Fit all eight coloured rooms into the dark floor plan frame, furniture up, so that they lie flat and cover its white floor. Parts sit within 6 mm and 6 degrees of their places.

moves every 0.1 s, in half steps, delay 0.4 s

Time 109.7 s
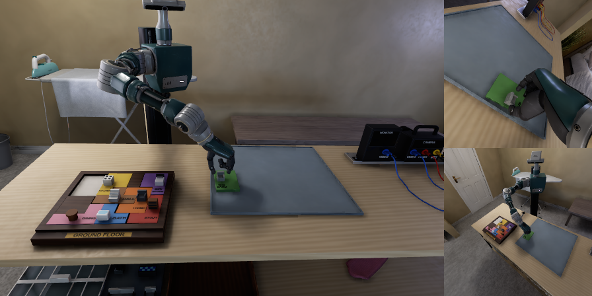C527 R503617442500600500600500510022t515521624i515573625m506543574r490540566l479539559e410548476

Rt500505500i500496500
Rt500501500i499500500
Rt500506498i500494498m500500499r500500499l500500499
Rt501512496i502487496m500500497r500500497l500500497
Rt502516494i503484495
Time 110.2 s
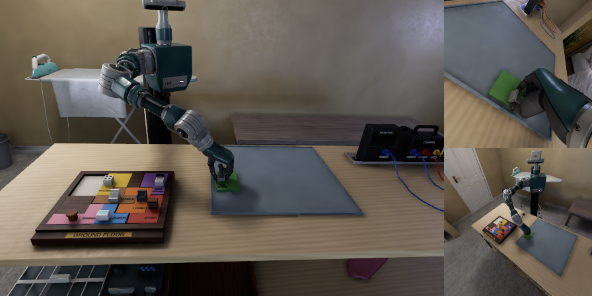C527 R503621442500600500600500510012t515528625i516567625m506543574r490540566l479539559e410551476

Rt501516495m500500497r500500497l501500497
R500496504m500500497r500500497l501501498
R499484504m500500497r500500497l501501498
R499468502m500500497r500500497l500500498
R496446500500500500500e496470500
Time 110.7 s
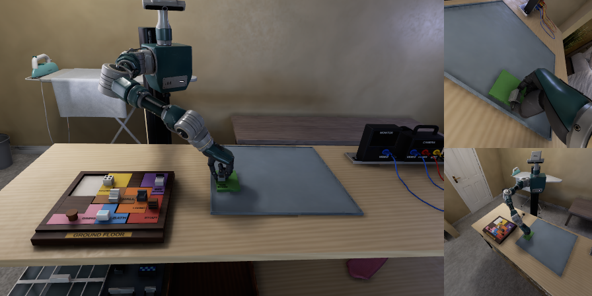C527 R503621442500600500600500510009t515530624i516566625m506543571r490540563l479539557e410551476

R489432500t502515496m500500497r500501497l500500498
R465422497
R436424493503500499500
R411442486i501484496m500501498r499501498l500501499
R397464483e412488506
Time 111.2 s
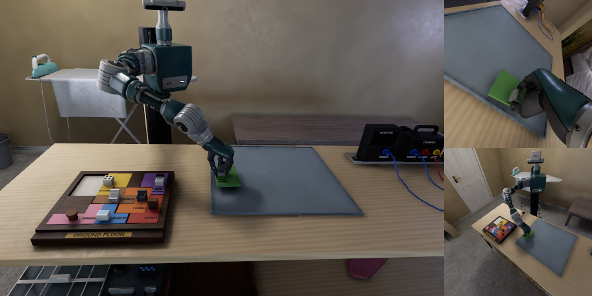C527 R502614442500600500600500510009t515530624i516566625m507543567r491540559l479540554e409548476

R390484484501502498500e409494509
R390492484503502497500m500501499r500502499l500501499e412504512
R390498484e417514516
R389498482503500499500e419514521
R389498484501500498500e426512521
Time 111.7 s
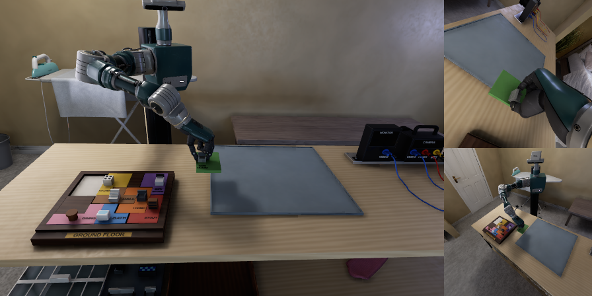C527 R483600439501600501600499510010t515530624i515566625m507544563r490542556l479541552e393540476

R389496484501502498500
R389498484503502499500
R389498482503500499500
R389500484503500499500
R391496483e451510529
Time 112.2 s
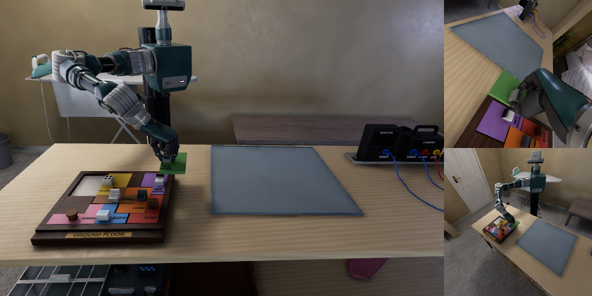C527 R456600434504600503600496509010t515530624i515566625m507545563r490543556l478542551e371542480

R390498484503502499500e459506525
R390498484503502497500e463506525
R389500484e468510522
R389500482501500498500e477510517
R391506483501500498500e485506511
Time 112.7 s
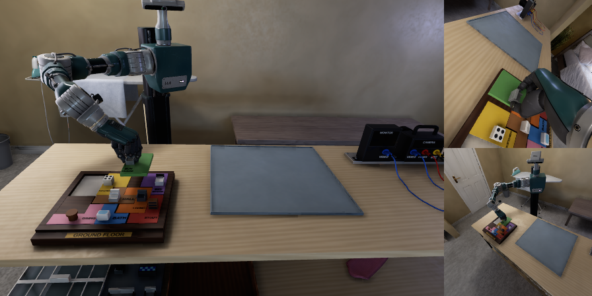C527 R428600429505600504600494508010t515530624i515566625m507545563r490543556l478542551e356546488

R397514485503500499500
R424528491
R456542496
R485542501500500500500
R495532502
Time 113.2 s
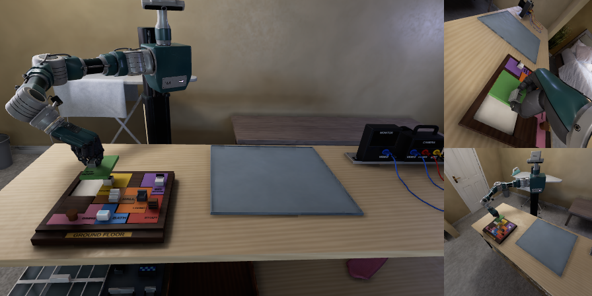C527 R400601424508599506599491507010t515530624i515566625m507545563r490543556l478542551e347547493

R500516504
R500504504
hold
hold
R502502505501500498500
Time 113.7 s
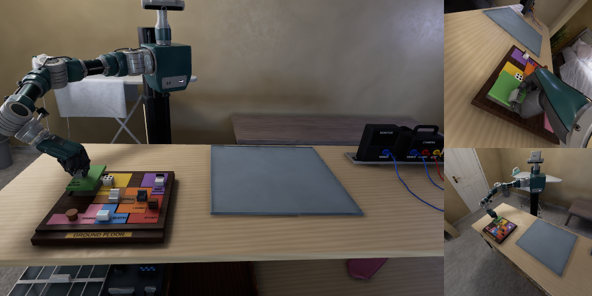C527 R392610423509599507599491506010t515530624i515566625m507545563r490543556l478542551e348550493

R504510506502498494500
R504514506
R503514503
R498508499500500500500
R494504498
R498506499496500505500t500515496i503484495
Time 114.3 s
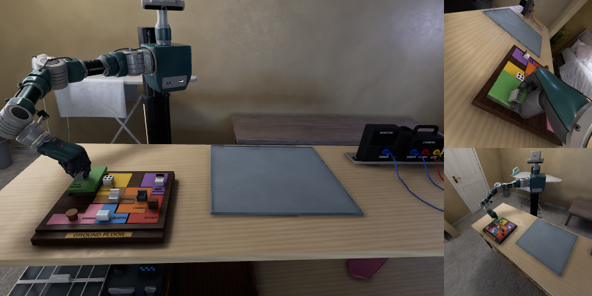C527 R392612423511599508599489507010t515530624i515566625m507545563r490543556l478542551e348550493

R502510505492500510500
R504510506491500514500
R504506506492500510500
R504504506495500507500
R504502508497500503500
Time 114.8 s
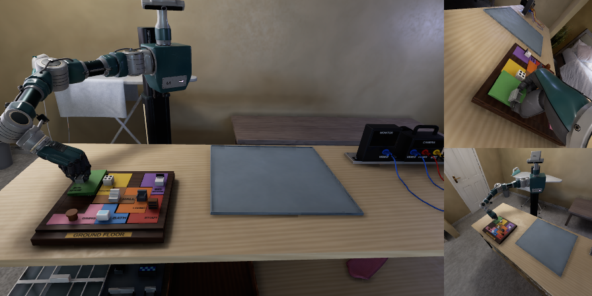C527 R392615423509599507599490507010t515530624i515566625m507545563r490543556l478542551e349551492

hold
hold
R500498504
hold
hold
